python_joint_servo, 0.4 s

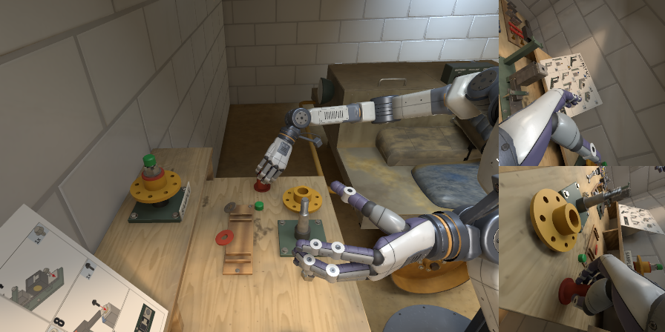R joints 38 53 -37 84 89 -54 -86, 630 -325 44, 53 -7 -84, 13 99 0, 22, tips 16 25 124, 21 58 125, 4 67 125, -13 65 121, -27 59 109. L joints 24 24 -15 137 -12 -71 134, 566 207 370, 86 -49 15, -51 -85 15, 96, tips 15 12 123, 21 -106 124, 4 -106 125, -13 -107 122, -28 -104 102. Torso joints 665. Base. Camera 647 511 658, 4 -83 -56, -100 -2 -4
right.servo_j([0.664, 0.931, -0.652, 1.472, 1.560, -0.936, -1.498])
right.gripper.move(0.022)
right.move_thumb(0.016, 0.025, 0.124)
right.move_index(0.021, 0.058, 0.125)
right.move_middle(0.004, 0.067, 0.125)
right.move_ring(-0.013, 0.065, 0.121)
right.move_little(-0.027, 0.059, 0.109)
left.servo_j([0.421, 0.418, -0.267, 2.396, -0.209, -1.238, 2.337])
left.gripper.move(0.096)
left.move_thumb(0.015, 0.012, 0.123)
left.move_index(0.021, -0.106, 0.124)
left.move_middle(0.004, -0.106, 0.125)
left.move_ring(-0.013, -0.107, 0.122)
left.move_little(-0.028, -0.104, 0.102)
torso.move(0.665)
base.move(0.000, 0.000, 0.000)

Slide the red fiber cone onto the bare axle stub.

right.servo_j([0.685, 0.942, -0.648, 1.497, 1.555, -0.959, -1.464])
right.gripper.move(0.010)
right.move_thumb(0.016, 0.034, 0.122)
right.move_index(0.021, 0.053, 0.124)
right.move_middle(0.004, 0.062, 0.124)
right.move_ring(-0.012, 0.063, 0.121)
right.move_little(-0.027, 0.058, 0.109)
